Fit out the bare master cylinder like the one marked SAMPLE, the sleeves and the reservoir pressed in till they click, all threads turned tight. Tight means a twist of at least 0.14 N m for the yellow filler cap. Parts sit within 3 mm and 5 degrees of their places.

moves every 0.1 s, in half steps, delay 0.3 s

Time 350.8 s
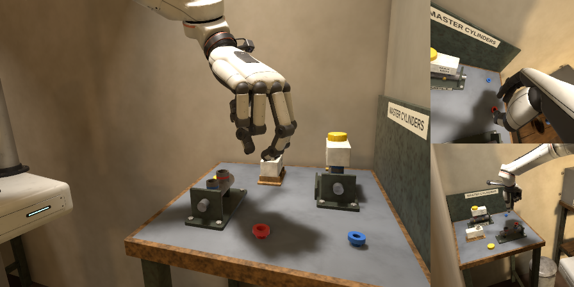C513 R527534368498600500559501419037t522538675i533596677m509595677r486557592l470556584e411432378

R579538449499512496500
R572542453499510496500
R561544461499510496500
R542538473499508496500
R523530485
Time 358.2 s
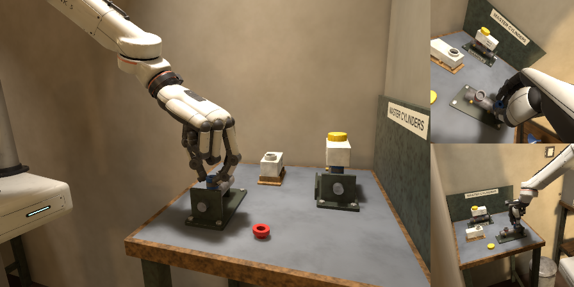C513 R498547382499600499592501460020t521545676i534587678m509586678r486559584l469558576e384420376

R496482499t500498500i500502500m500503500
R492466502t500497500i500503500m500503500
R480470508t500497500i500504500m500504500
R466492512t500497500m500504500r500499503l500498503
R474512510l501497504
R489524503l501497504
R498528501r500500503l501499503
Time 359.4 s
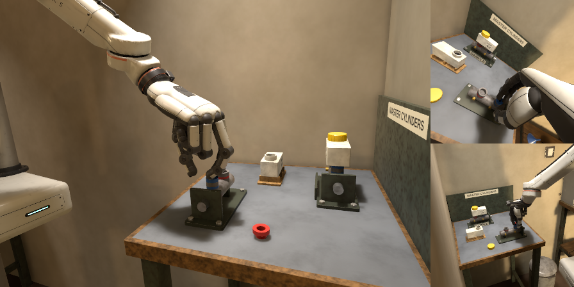C513 R493545384502600499592498460028t521541676i533589676m508590676r486558589l470555582e379419376

R492530500t500496500i502511503m501509503r500499502l501500501
R492514500t500491500i502519503m501516503
R493494498502500508500t500491500i502522502m500518502
R507476488502506506500i502521502m500517502l500500501
R524462474501512504500i500506500m500505500
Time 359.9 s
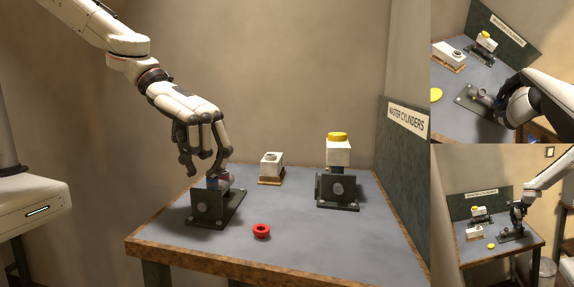C513 R492544384501600499592499460042t521535676i534597678m510599678r486557593l470555584e378419375

R544470453501522502500i499494499m500496499
R565488432501534502500i499491499m500493499
R575508423500538500500
R575524423499538498500m500497500
R565542430498536499500
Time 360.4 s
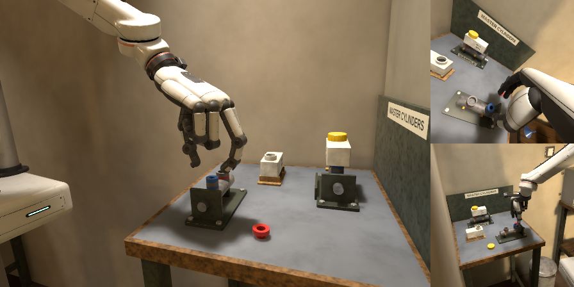C513 R502539375499600500583501445053t521531676i534605678m509605678r486557593l470555585e384420375

R554554442498530499500i500499500
R535552462497520497500
R516540483
R503522495497502497500r500500501
hold
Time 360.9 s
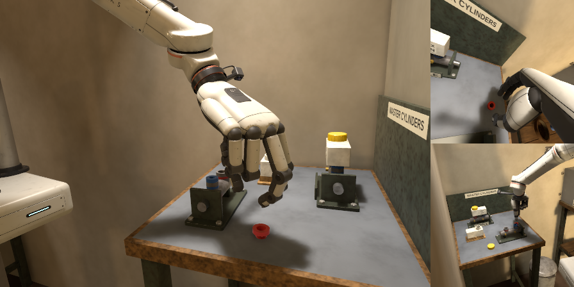C513 R519551358498600501563502423050t521531676i534602678m509602678r486557593l470555585e407429375

R498498499499500498500
hold
R498500499
R498514501
R496528501
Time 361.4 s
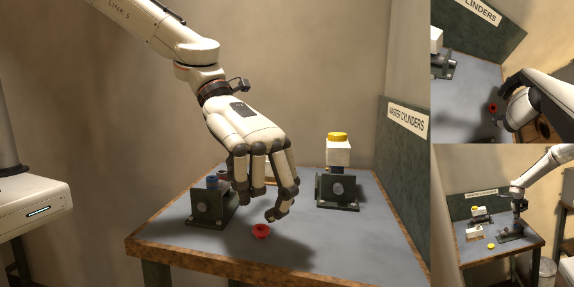C513 R519553358499600500563501422050t521531676i534602678m509602678r486557594l470555585e409430375

R496538501
R498540499
R499532498
R498520499
R498508501
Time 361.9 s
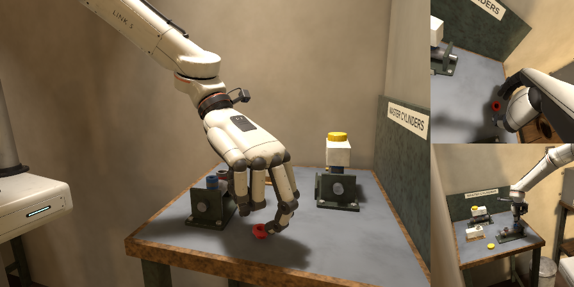C513 R519561358499600500563501422050t521531676i534602678m509602678r486557594l470555585e413432375

hold
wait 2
Rt500505500i500494500m500494500
Rt500510500i500489500m500488500
Rt500511500i500488500m500487500
Rt500510500i500494500m500494500
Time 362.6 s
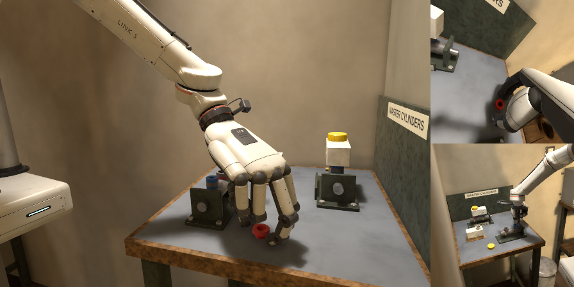C513 R519565358499600500563501422048t521532676i534601678m509601678r486557594l470555585e415434376

Rt500503500i500495500m500495500
Rt500503500
Rt500499500i500499500m500498500
Rt501504499i499499499m499499499r500500498l500501498
Rt501506498i499498499m499498498r500500496l501500496
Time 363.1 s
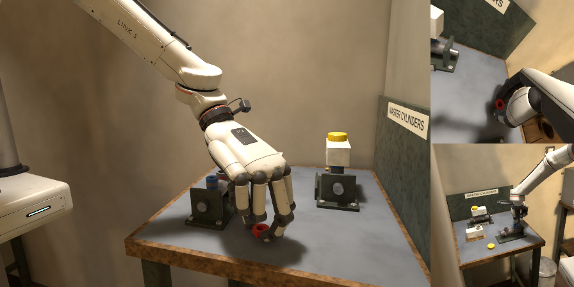C513 R519565358499600500563501422025t521543677i534589678m509589679r486557594l470555585e415434376

Rt501507498i499496499m500497498r500500496l501501496
Rr500500496l501501496
Rt500505499r500500496l501501496
Rr499500496
Rr499501496l500501497
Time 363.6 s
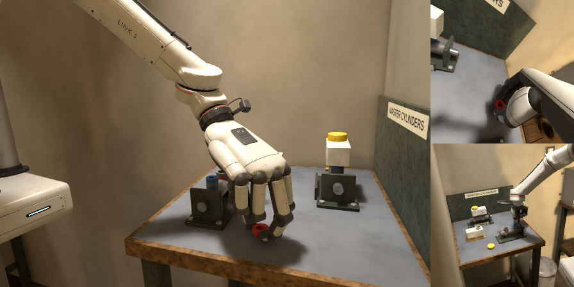C513 R519565358499600500563501422023t521544676i533588678m509588678r486557590l470556581e415434376

Rr500501496l500501497
R496488499
R496468501t500506499m500497500r500502498l500501498
R493446512500496500500
R485430532500488500500
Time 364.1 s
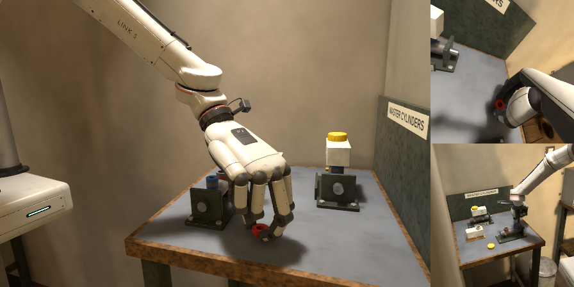C513 R519564358499600500563501422023t521544676i533588678m509588677r486558584l470558576e414433376

R476426553500480500500r499501499
R468432572501474502500
R463442586501470502500
R461452593501468502500
R461468593502466501500
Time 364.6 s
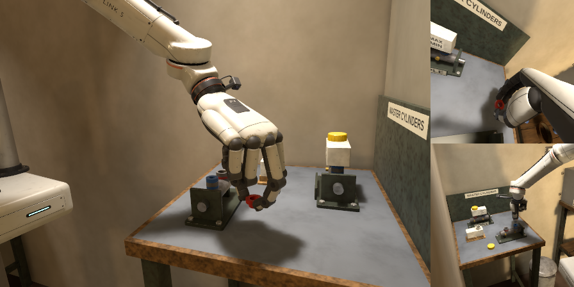C513 R516548367500600499571500430023t521544676i533588678m509588678r486559582l469559574e401426377

R463478591502466501500
R468494574502472501500
R480510550502482501500
R487514527502490501500
R495508510
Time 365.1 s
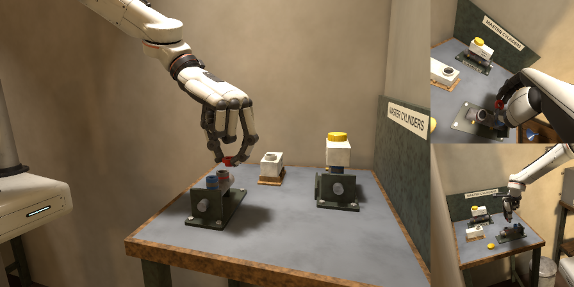C513 R506538391500600499589500454023t521544676i533588678m509588678r486560582l469559574e387421379

hold
R498500499
hold
hold
hold
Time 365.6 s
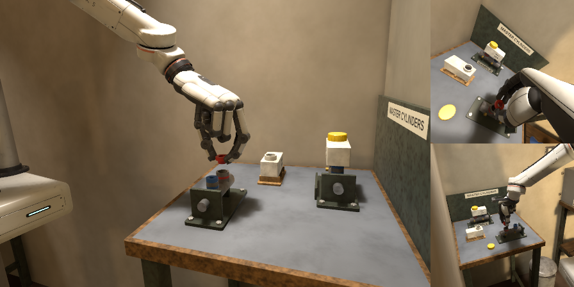C513 R504540397499600499592500460023t521544676i533588678m509588678r486560582l469559574e387421380

hold
R499500496
hold
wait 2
R498508501
R496520501
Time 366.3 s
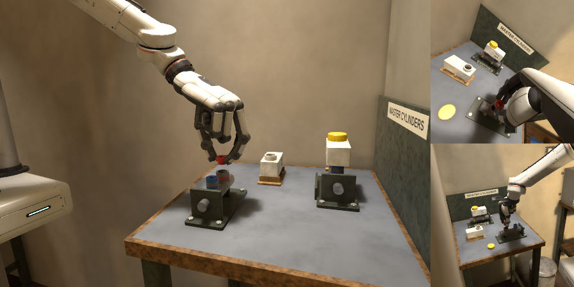C513 R504541396499600500592501460023t521544676i533588678m509588678r486560582l469559574e387421380

R496520499
R498514499
R499510498
R499510498
R498510499
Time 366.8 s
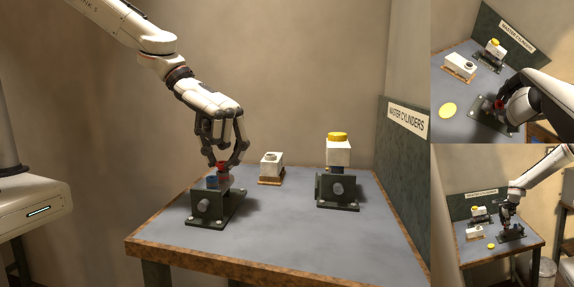C513 R504545396499600500592501460023t521544676i533588678m509588678r486560582l469559574e389422380

R498510499
hold
hold
Rt500504499i500498500
Rt500501500i500499500m500499500
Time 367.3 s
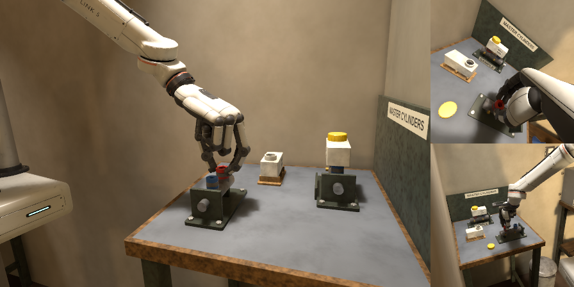C513 R504548396499600500592501460023t521544676i533588678m509587678r486560582l469559574e391422381

Rt500499500i500501500m500501500
R498498499t500499500m500502500
R496482501t500498500i500502500m500502500
R492464502t500498500i500503500m500503500
R476468509t500495500i500506500m500506500r500499502l500499502
R463490515t500497500i500505500r500500504l500500504
R471512513r500499505l501498507
R485524507t501500500r500500505
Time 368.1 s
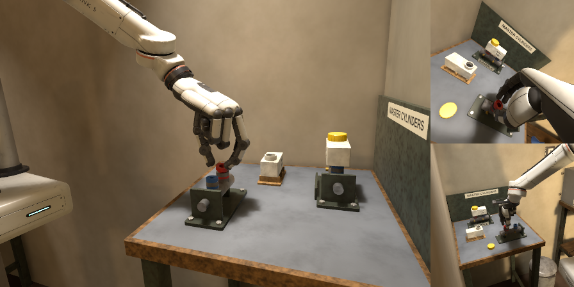C513 R501542397499600500592501460031t521540677i534592678m509592678r486559582l469558575e386421380

R494532502r500501505l500499503
R496538499m500501500r500500503l500500502
R494538500r500500503l500500502
Ri501503501m500504501
Ri501504502m500504502r500499502
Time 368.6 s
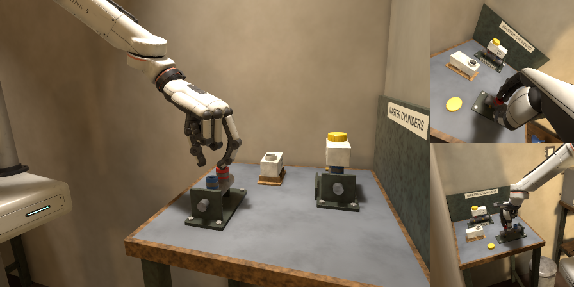C513 R499545399502600499592498460033t521538677i533593677m509592677r486559590l469557582e386420380

Rm500505502l501499501
R492530500t500496500i502508502m500509503r500499501
R492514500t500491500i502516502m501516503r500499501l501499501
R494496500t500486500i502524501m501524502
R508478506t500488500i502526501m500525501
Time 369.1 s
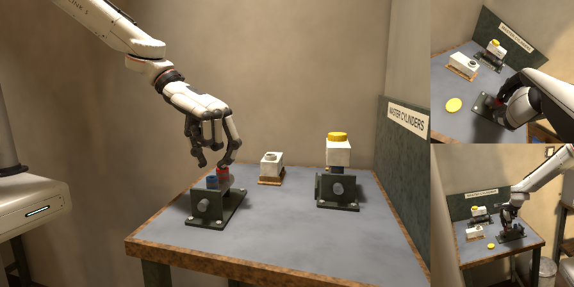C513 R498545399503600499591497460037t521536677i533594677m509595677r486558593l469556584e385420380

R526462517t500492500i500514500
R550462535501498502500i499498500m500499500
R572470551i499492500m500492500
R583484561501496502500i499492500m500491500
R589490565
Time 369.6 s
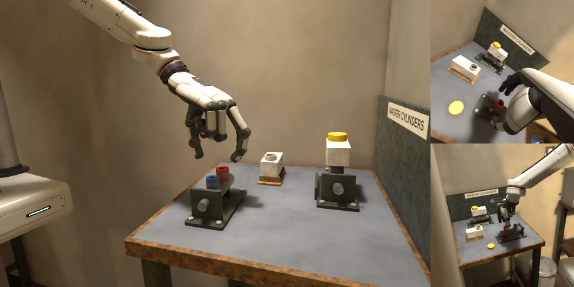C513 R506538405499600499592500461074t521522677i534617678m509618678r486557593l470555584e387421381

R590498565
R588504563501498498500
R583512561501496496500
R575518555
R553522538
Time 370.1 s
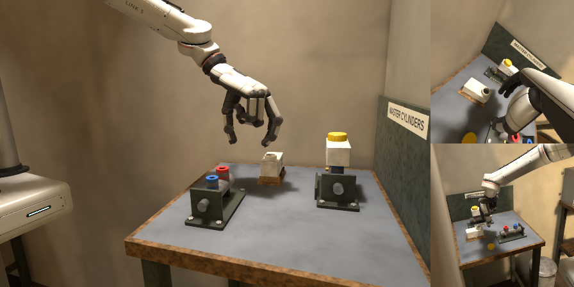C513 R528537422497600499593502462068t521522677i533611678m509611678r486557593l470555584e408432392

R532522522
R513512509
hold
R498496499
hold
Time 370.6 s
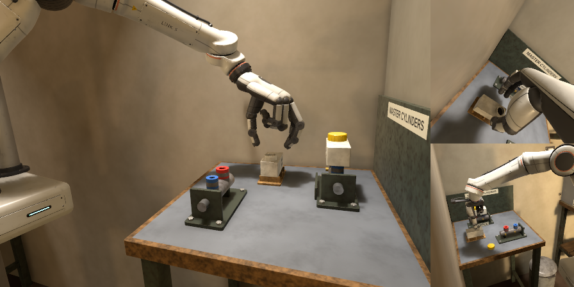C513 R541543431498600499593501463068t521522677i533611678m509611678r486557593l470555584e420443398

R498502499
R498516499500498500500
R496532499
R498544499
R498546499
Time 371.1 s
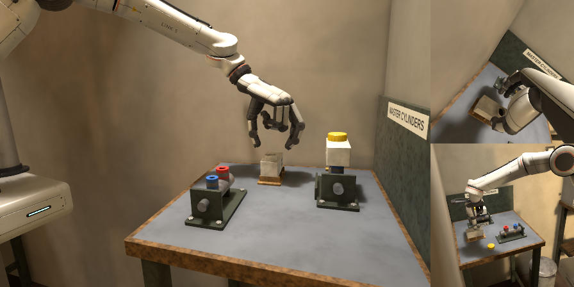C513 R541545431499600499593501464068t521522677i533611678m509611678r486557593l470555584e420443398

R498538499
R498524499
R498510499
hold
hold
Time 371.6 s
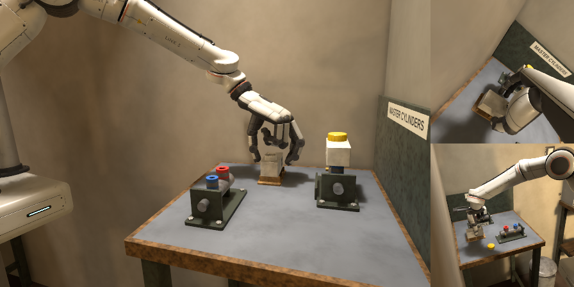C513 R541556431499600499593501464068t521522677i533611678m509611678r486557593l470555584e423446399

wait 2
Rt500504500i500494500m500494500
Rt500510500i500488500m500488500
Rt500511500i500487500m500487500
Rt500511500i500487500m500487500
Rt500510500i500494500m500494500
Rt500501499i500498499m500499499
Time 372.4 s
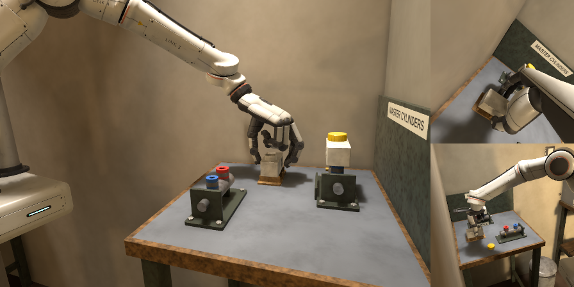C513 R541556431499600499593501464049t521530677i533600678m509601678r486557593l470555584e423446399

Rt501507498i500497498m500497498r500500498l500501498
Rt501512497i499493498m500494497r500500496l501501496
Rt501515497i499492498m500493497r500500496
Rt501515497i499491499m500492498r500500496l501501496
Rr500500496l501501497
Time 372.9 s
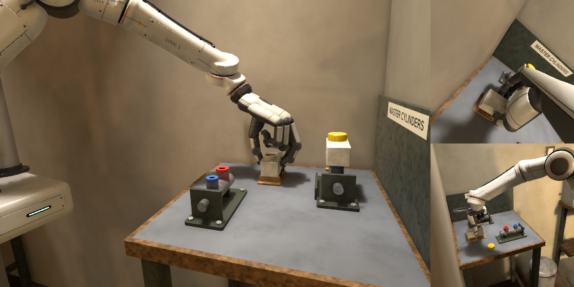C513 R541556431499600499593501464044t521532676i534597678m509597678r486557592l470556583e423446399

Rr500501496l501501497
Ri499492498r500501496l500501497
hold
R498494501t502516497r500501496l500501497
R498478501
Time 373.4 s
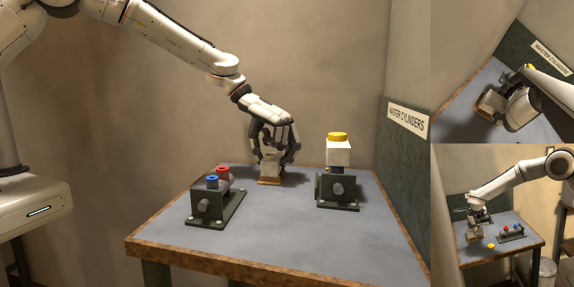C513 R541556431499600499593501464043t521532676i534596679m509596678r486558585l470558577e423446399

R494456495r499501497l500501497
R480444481500506500500r499501498
R462440463500516500500
R443440444500530500500r500502498
R429442430500544500500
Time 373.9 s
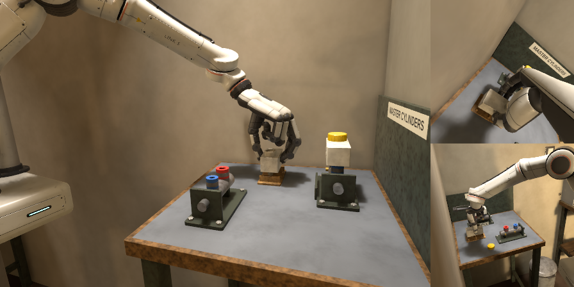C513 R539549429499600499593500463043t522532676i534596678m509596678r486559581l469559573e420442398

R426454428501556502500
R429462432499564502500
R440472441499566502500
R446476447499568502500
R455484455497568505500
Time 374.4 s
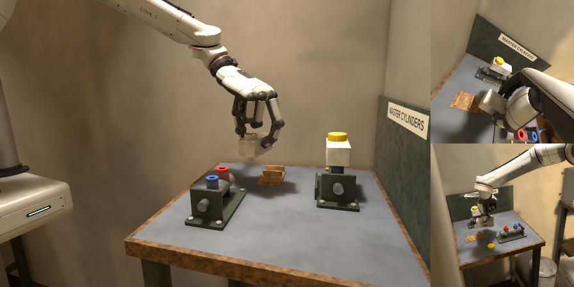C513 R522535412501600501568500427043t522532676i534596678m509596678r486560579l469559572e407432392

R461486460497570505500
R465490467499568504500
R470492469499566504500
R473496473499568504500
R476498476499568502500
